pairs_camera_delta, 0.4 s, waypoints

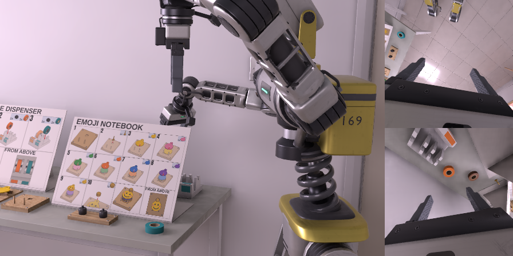R -80 30 2101, -33 78 53, -76 11 -64, 81. L -33 -95 1265, -2 98 20, 6 20 -98, 110. Base. Camera 1400, 2 -98 -20

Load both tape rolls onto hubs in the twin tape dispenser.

R: position x=-29 y=+82 z=+47 rotation rx=+1.4 ry=-1.6 rz=+0.6 | L: position x=+0 y=+0 z=+0 | base forward=-1 left=+0 turn_left=+0.0
